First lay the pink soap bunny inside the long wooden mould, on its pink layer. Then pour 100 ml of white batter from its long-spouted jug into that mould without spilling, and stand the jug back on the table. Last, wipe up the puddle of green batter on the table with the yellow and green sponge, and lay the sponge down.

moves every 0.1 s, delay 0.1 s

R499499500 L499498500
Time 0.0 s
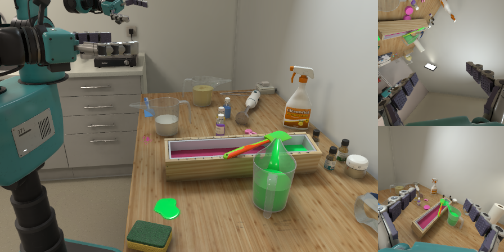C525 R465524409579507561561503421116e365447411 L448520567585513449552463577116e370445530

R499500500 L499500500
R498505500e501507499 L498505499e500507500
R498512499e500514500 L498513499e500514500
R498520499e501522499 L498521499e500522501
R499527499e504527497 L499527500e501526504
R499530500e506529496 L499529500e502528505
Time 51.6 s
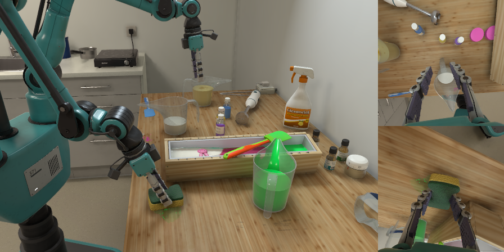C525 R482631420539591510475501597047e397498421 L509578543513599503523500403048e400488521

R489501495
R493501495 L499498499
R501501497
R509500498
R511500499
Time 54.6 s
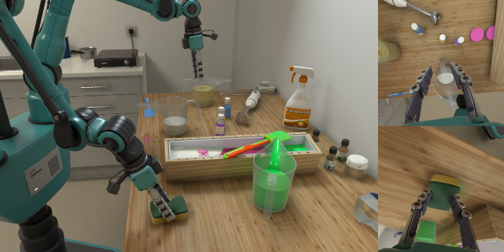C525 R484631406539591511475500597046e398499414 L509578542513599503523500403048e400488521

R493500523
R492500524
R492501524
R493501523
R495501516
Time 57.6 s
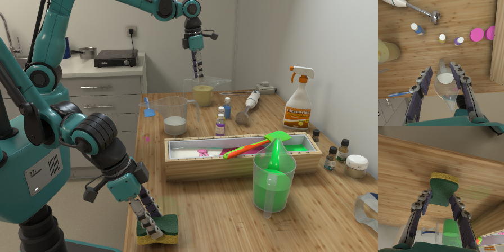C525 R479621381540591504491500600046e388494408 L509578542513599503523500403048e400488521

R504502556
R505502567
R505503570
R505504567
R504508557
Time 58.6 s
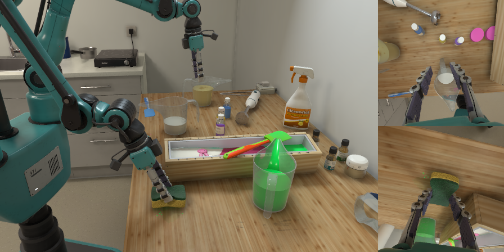C525 R483628420540591503492501600046e395496423 L509578543513599503523500403048e400488521

R495505499
R500502499
R506501499
R510501500
R507501500
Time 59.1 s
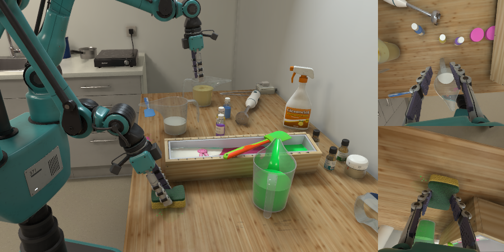C525 R483631420541591503492501600047e397498423 L509578543513599503523500403048e400488521

R499501499
R492501499
R488501498
hold
R497500498
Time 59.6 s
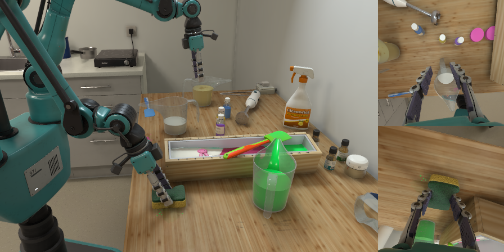C525 R483631420541591503492501600047e397498423 L509578543513599503523500403048e400488521

R503499495
R504496490
R503491488
R501484488
R501482485
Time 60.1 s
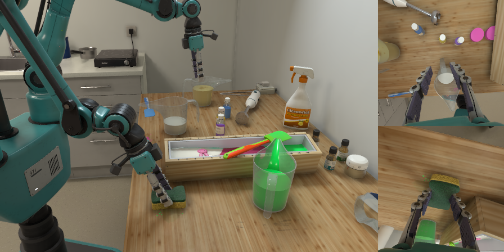C525 R483630418540591503492500600046e396497422 L509578543513599503523500403048e400488521

R501485477
R501493472
R501501473
R501509479
R500515488
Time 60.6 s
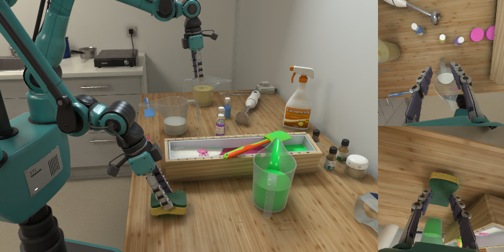C525 R484626409540592503492500600046e393496419 L509578543513599503523500403048e400488521

R497515495
R494510499
hold
R499503499
R504502500
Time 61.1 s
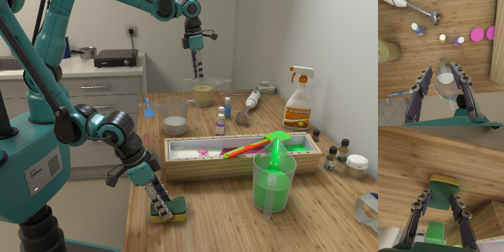C525 R483630407541591503492501600046e397498417 L509578543513599503523500403048e400488521

R509501500
hold
R501501500
R494501499
R488501499
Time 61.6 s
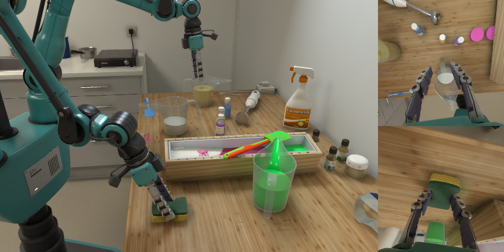C525 R485631407540591503492500600047e398499417 L509578543513599503523500403048e400488521

hold
R496501500
R502499503
R503495507
R501488508
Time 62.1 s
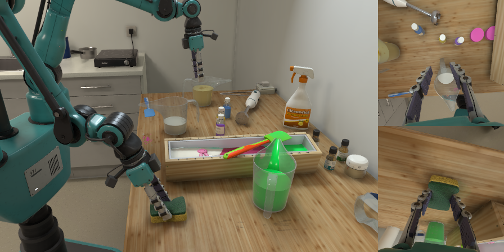C525 R483631407541591503492501600046e397499417 L509578543513599503523500403048e400488521

R499480504
R497476490
R494478470
R491484452
R490489441
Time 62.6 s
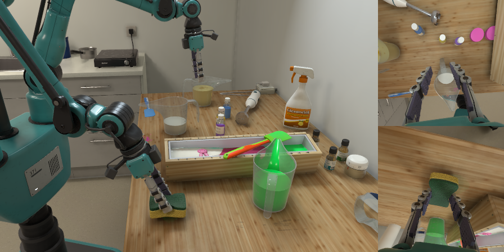C525 R484625407540592503492501600046e392495417 L509578543513599503523500403048e400488521

R490492442
R491494451
R493496466
R496497481
hold
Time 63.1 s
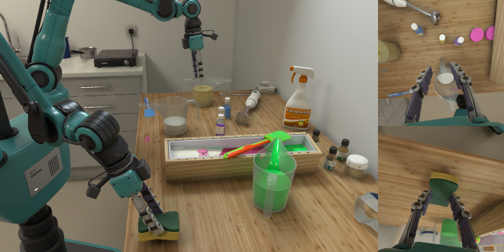C525 R480621383540591504492500600046e388494409 L509578542513599503523500403048e400488521

hold
hold
hold
R499511500
R499522500
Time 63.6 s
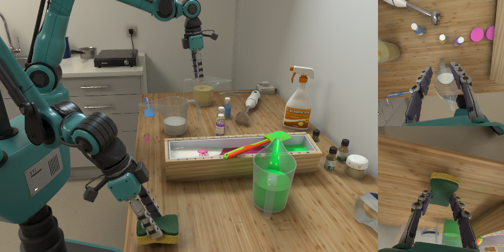C525 R480621381540591503492500600046e388494409 L509578542513599503523500403048e400488521

R499525500
R499519500500500500540
R499510500500500500540
R498503500500500500540
R499501500500500500539
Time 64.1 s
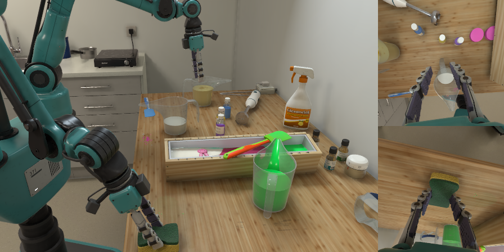C525 R480629381541591503492501600053e394499406 L509578542513599503523500403048e400488521

hold
hold
hold
hold
R495479500
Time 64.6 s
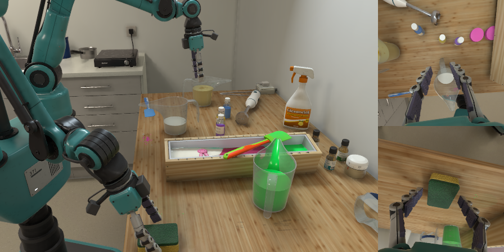C525 R480630381541591503492501600092e394499406 L509578542513599503523500403048e400488521

R491460499
R487443499
R485437499
R485434499
R485434499
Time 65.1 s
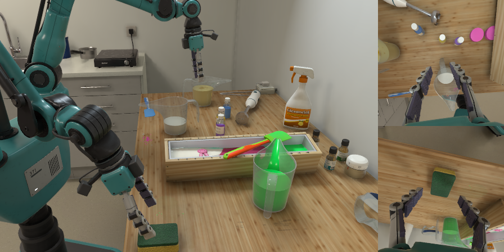C525 R476614381540592503492501600092e382491411 L509578542513599503523500403048e399488521

R487441499
R489453499
R493471499
hold
hold
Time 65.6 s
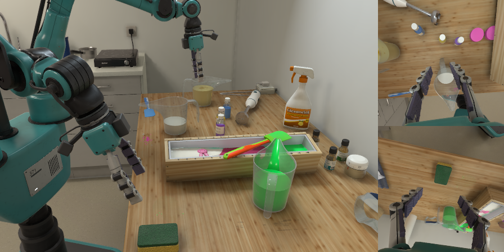C525 R471592381540592503492501600092e364484418 L509578543513599503523500403048e400488521

R499497500
hold
hold
hold
hold
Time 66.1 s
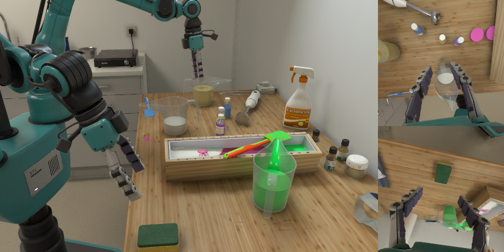C525 R471591381540591503492501600092e363483419 L509578542513599503523500403048e400488521

hold
hold
hold
hold
hold
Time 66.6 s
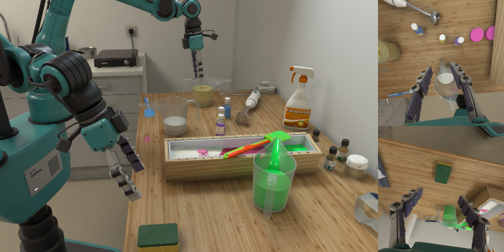C525 R471591381541591503492501600092e363483419 L509578542513599503523500403048e400488521

hold
hold
hold
hold
hold
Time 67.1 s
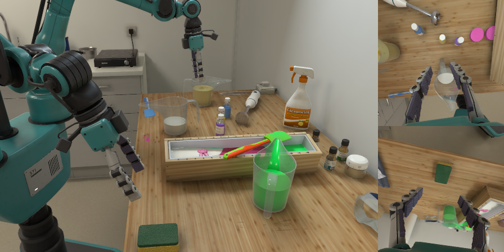C525 R471591381541591503492501600092e363483419 L509578542513599503523500403048e400488521

done
